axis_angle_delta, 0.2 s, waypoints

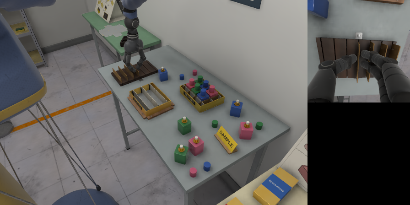R 725 164 58, -7 2 -100, -96 27 7, 9, tips 0 -17 177, 15 15 178, -15 15 178. Base. Camera 38 -762 748, 50 58 -65, 71 -70 -8

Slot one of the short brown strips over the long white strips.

position: 0.0 0.0 0.0; rotation: 0.13 0.11 0.99 0.5; gripper: 0.4; thumb: 0.0 0.5 0.0; index: 0.0 -0.4 0.0; middle: 0.0 -0.5 0.0
base: 0.0 0.0 0.0
